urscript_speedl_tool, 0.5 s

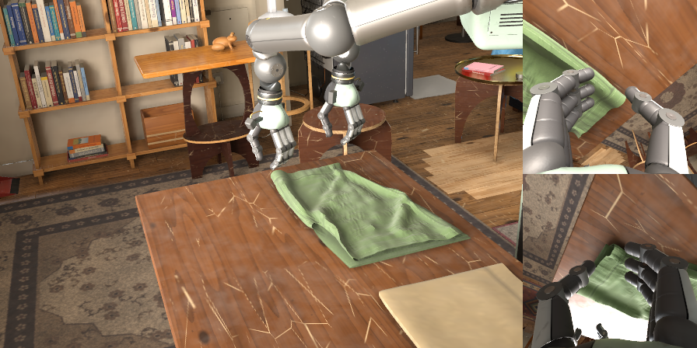R 159 627 1619, -10 100 2, 80 9 -60, 39, tips 0 -29 145, 23 28 147, 0 28 147, -23 28 147. L -30 625 1487, -8 100 1, -79 -7 61, 41, tips 0 30 145, 23 -29 147, 0 -28 146, -23 -29 147. Base. Camera 1509, -3 41 91, 100 8 0

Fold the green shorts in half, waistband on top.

speedl(in_tool([-0.033, -0.010, 0.029, -0.14, 0.04, 0.60]), a=5) # right
rq_move(163) # right
set_thumb([0.000, -0.004, 0.000]) # right
set_index([0.000, 0.004, 0.000]) # right
set_middle([0.000, 0.004, 0.000]) # right
set_ring([0.000, 0.005, 0.000]) # right
speedl(in_tool([-0.075, 0.006, 0.009, 0.12, -0.02, 0.57]), a=5) # left
rq_move(159) # left
set_thumb([0.000, 0.005, 0.000]) # left
set_index([0.000, -0.004, 0.000]) # left
set_middle([0.000, -0.006, 0.000]) # left
set_ring([0.000, -0.005, 0.000]) # left
set_base([0.000, 0.000, 0.000])
